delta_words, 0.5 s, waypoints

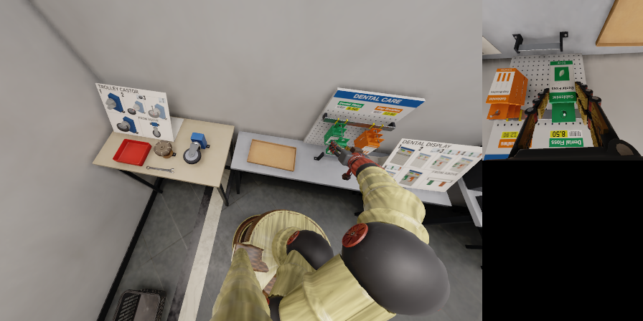R 490 694 408, 16 62 77, -98 1 19, 55. Base. Camera 943, 0 90 43, 100 0 0

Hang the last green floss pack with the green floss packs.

R left 2 away 9 ccw 1 close 1 B500500500
